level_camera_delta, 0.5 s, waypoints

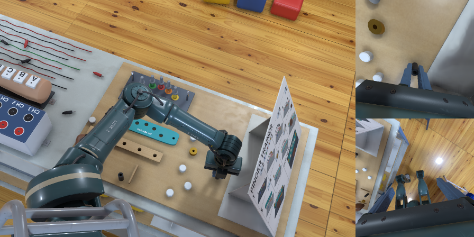R 174 890 64, 0 100 0, 31 0 -95, 110. L 215 1179 467, 1 100 0, 98 -1 -21, 16. Base. Camera 1217, 6 87 50, 100 -7 0

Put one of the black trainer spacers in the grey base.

R501500500 L495470516500491500484 B500500500
